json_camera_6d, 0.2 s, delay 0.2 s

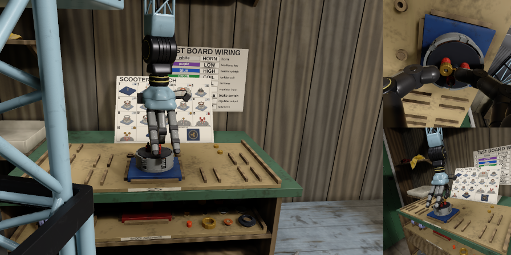R -106 41 900, -4 96 28, 28 28 -92, 20, tips 0 -23 158, 30 125 157, 0 21 160, -30 125 157. Camera 405, 4 -96 -28
{"arm": {"position": [-0.106, 0.041, 0.900], "rotation": [0.959, -0.039, 0.282, 0.281, 0.284, -0.917], "gripper": 0.020, "thumb": [0.000, -0.023, 0.158], "index": [0.030, 0.125, 0.157], "middle": [0.000, 0.021, 0.160], "ring": [-0.030, 0.125, 0.157]}}

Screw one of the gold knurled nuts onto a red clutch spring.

{"arm": {"position": [-0.106, 0.041, 0.900], "rotation": [0.960, -0.037, 0.277, 0.276, 0.285, -0.918], "gripper": 0.011, "thumb": [0.000, -0.019, 0.158], "index": [0.030, 0.124, 0.157], "middle": [0.000, 0.016, 0.160], "ring": [-0.030, 0.124, 0.157]}}
